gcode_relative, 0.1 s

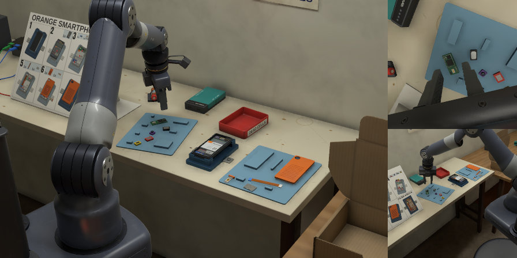R 564 323 83, 14 9 -99, -46 -88 -14, 33. Camera -561 -1029 963, 59 64 -49, 72 -69 -4

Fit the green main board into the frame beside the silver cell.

G91 G1 X0.1 Y5.0 Z-9.8 A-1.2 B1.9 C1.3 S33.2
